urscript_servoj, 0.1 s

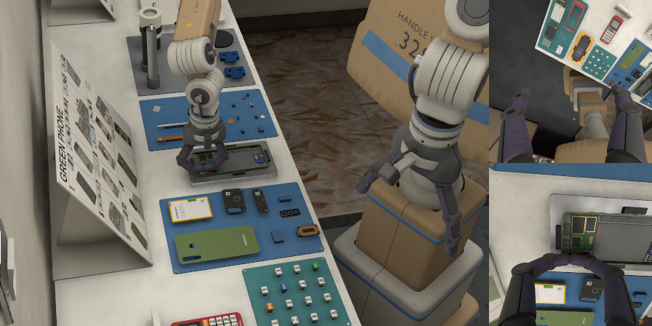R joints 50 62 -90 100 -56 -23 -30, 267 -401 19, 0 0 -100, -87 49 0, 0, tips 0 -8 130, 0 5 131. L joints 129 11 -107 90 -82 38 -104, 386 136 417, 0 0 -100, 0 -100 0, 126, tips 0 75 146, 0 -74 147. Torso joints 597. Base. Camera 1002 404 1096, -53 -49 -69, -72 69 6
servoj([0.8783, 1.0796, -1.5773, 1.7402, -0.9729, -0.4068, -0.5251]) # right
rq_move(255) # right
set_thumb([0.000, -0.008, 0.130]) # right
set_index([0.000, 0.005, 0.131]) # right
servoj([2.2526, 0.1868, -1.8678, 1.5660, -1.4253, 0.6616, -1.8148]) # left
rq_move(0) # left
set_thumb([0.000, 0.075, 0.146]) # left
set_index([0.000, -0.074, 0.147]) # left
set_torso([0.597])
set_base([0.000, 0.000, 0.0000])

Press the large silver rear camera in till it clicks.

servoj([0.8717, 1.0619, -1.5814, 1.7120, -0.9674, -0.4070, -0.5339]) # right
set_thumb([0.000, -0.006, 0.129]) # right
set_index([0.000, 0.001, 0.128]) # right
servoj([2.2523, 0.1852, -1.8692, 1.5631, -1.4253, 0.6623, -1.8168]) # left
set_base([0.000, 0.000, 0.0003])
